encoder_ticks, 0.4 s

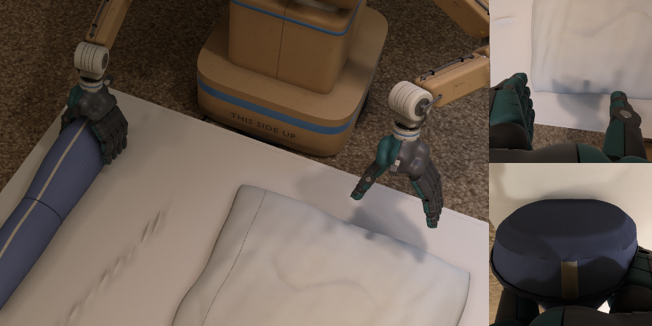R joints 17 37 95 32 -65 -81, 541 -419 131, 31 0 -95, 1 100 1, 138, tips 0 -83 185, 43 80 185, 14 80 185, -14 80 185, -43 80 185. L joints 10 61 129 34 -84 125, 510 430 319, 35 20 -92, 1 -98 -21, 156, tips 0 97 180, 43 -93 183, 14 -93 183, -14 -93 183, -43 -93 183. Torso joints 10. Camera 1447 353 1673, -54 -18 -82, -38 92 5
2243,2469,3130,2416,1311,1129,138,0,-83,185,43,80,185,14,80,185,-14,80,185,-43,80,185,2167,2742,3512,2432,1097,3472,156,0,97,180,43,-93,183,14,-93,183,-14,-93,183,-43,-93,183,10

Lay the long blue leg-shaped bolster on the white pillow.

2223,2479,3159,2415,1334,1142,118,0,-59,189,43,69,187,14,69,187,-14,69,187,-43,69,187,2167,2744,3513,2433,1097,3474,156,0,97,180,43,-93,183,14,-93,183,-14,-93,183,-43,-93,183,9
